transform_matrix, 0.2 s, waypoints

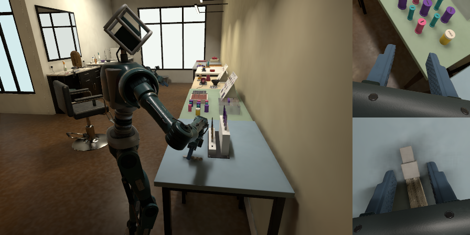R 289 -257 20, -21 17 -96, 63 78 0, 44. L 413 462 268, 74 27 -62, 34 -94 0, 44. Base. Camera -149 -1133 619, 36 86 -36, 92 -39 -2
right matrix: -0.750 0.627 -0.211 0.289 0.603 0.779 0.170 -0.257 0.271 0.000 -0.963 0.020; gripper: 0.044
left matrix: 0.581 0.337 0.741 0.413 0.205 -0.942 0.267 0.462 0.787 -0.003 -0.617 0.268; gripper: 0.044
base: 0.000 0.000 0.000

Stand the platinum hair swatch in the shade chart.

right matrix: -0.750 0.628 -0.210 0.288 0.604 0.779 0.170 -0.256 0.270 0.001 -0.963 0.017; gripper: 0.010
